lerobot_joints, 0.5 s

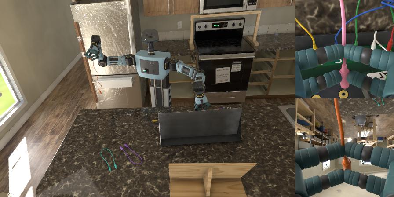R joints 79 68 -17 104 -95 99 103, 479 -364 485, 79 22 -58, -26 96 0, 0, tips 19 -4 108, 19 5 108, -19 4 105, -19 -6 105. L joints 77 70 -60 64 66 -107 -76, 457 601 173, -9 18 -98, -43 88 20, 0, tips 19 4 107, 19 -6 107, -19 -10 107, -19 10 106. Torso joints 764. Base. Camera 1768 863 1146, -74 -41 -54, -43 90 -8
{"right_j1.pos": 78.8, "right_j2.pos": 68.2, "right_j3.pos": -17.0, "right_j4.pos": 104.1, "right_j5.pos": -95.4, "right_j6.pos": 99.0, "right_j7.pos": 103.2, "right_grip.pos": 0, "right_thumb_x.pos": 18.6, "right_thumb_y.pos": -4.3, "right_thumb_z.pos": 107.5, "right_index_x.pos": 18.6, "right_index_y.pos": 5.4, "right_index_z.pos": 107.8, "right_middle_x.pos": -18.6, "right_middle_y.pos": 3.9, "right_middle_z.pos": 104.8, "right_ring_x.pos": -18.6, "right_ring_y.pos": -5.7, "right_ring_z.pos": 104.7, "left_j1.pos": 76.7, "left_j2.pos": 70.5, "left_j3.pos": -60.1, "left_j4.pos": 63.9, "left_j5.pos": 66.4, "left_j6.pos": -106.5, "left_j7.pos": -76.0, "left_grip.pos": 0, "left_thumb_x.pos": 18.6, "left_thumb_y.pos": 4.1, "left_thumb_z.pos": 106.6, "left_index_x.pos": 18.6, "left_index_y.pos": -5.8, "left_index_z.pos": 106.5, "left_middle_x.pos": -18.6, "left_middle_y.pos": -10.1, "left_middle_z.pos": 106.5, "left_ring_x.pos": -18.6, "left_ring_y.pos": 9.9, "left_ring_z.pos": 106.0, "t1.pos": 764.2, "forward.pos": 0.0, "left.pos": 0.0, "turn_left.pos": 0.0}

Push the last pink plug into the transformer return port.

{"right_j1.pos": 78.8, "right_j2.pos": 68.2, "right_j3.pos": -17.1, "right_j4.pos": 104.0, "right_j5.pos": -95.4, "right_j6.pos": 99.0, "right_j7.pos": 103.2, "right_grip.pos": 0, "right_thumb_x.pos": 18.5, "right_thumb_y.pos": 7.6, "right_thumb_z.pos": 97.0, "right_index_x.pos": 18.6, "right_index_y.pos": -13.3, "right_index_z.pos": 90.1, "right_middle_x.pos": -18.6, "right_middle_y.pos": -9.2, "right_middle_z.pos": 92.7, "right_ring_x.pos": -18.6, "right_ring_y.pos": 8.0, "right_ring_z.pos": 92.6, "left_j1.pos": 78.9, "left_j2.pos": 66.6, "left_j3.pos": -60.7, "left_j4.pos": 57.5, "left_j5.pos": 64.1, "left_j6.pos": -107.3, "left_j7.pos": -80.1, "left_grip.pos": 0, "left_thumb_x.pos": 18.5, "left_thumb_y.pos": -6.9, "left_thumb_z.pos": 97.5, "left_index_x.pos": 18.6, "left_index_y.pos": 10.7, "left_index_z.pos": 90.5, "left_middle_x.pos": -18.6, "left_middle_y.pos": 7.2, "left_middle_z.pos": 91.2, "left_ring_x.pos": -18.6, "left_ring_y.pos": -7.1, "left_ring_z.pos": 91.2, "t1.pos": 764.2, "forward.pos": 0.0, "left.pos": 0.0, "turn_left.pos": 0.0}
